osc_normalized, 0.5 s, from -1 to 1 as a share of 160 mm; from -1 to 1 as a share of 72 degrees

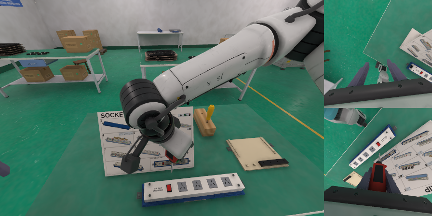R 358 -116 1046, 20 -34 -92, 84 54 -1, 42. L 350 340 1108, 0 0 -100, 51 -86 0, 67. Base. Camera 154 -21 1390, 77 -19 -61, -24 -97 0

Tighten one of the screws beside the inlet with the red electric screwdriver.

[-0.217, 0.511, -0.236, -0.017, -0.016, -0.133, 0.50, 0.000, 0.000, 0.000, 0.000, 0.000, 0.000, -0.05, 0.000, 0.000, 0.000]
